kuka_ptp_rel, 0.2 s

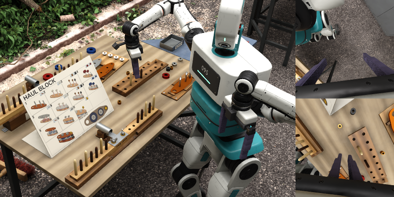R joints 59 103 -65 126 -82 88 32, 253 -434 139, -14 4 -99, -15 -99 -2, 22. L joints 30 110 12 140 -44 102 -129, 204 312 322, 0 0 -100, 0 100 0, 128. Torso joints 376. Base. Camera 943 1140 1319, -34 -71 -61, -91 40 5

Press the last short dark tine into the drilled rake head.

R: PTP_REL {A1 -1.34, A2 7.48, A3 -2.92, A4 -3.57, A5 1.51, A6 -1.66, A7 -11.39}
L: PTP_REL {A1 -0.26, A2 0.14, A3 0.12, A4 -0.05, A5 -0.02, A6 -0.14, A7 -0.07}
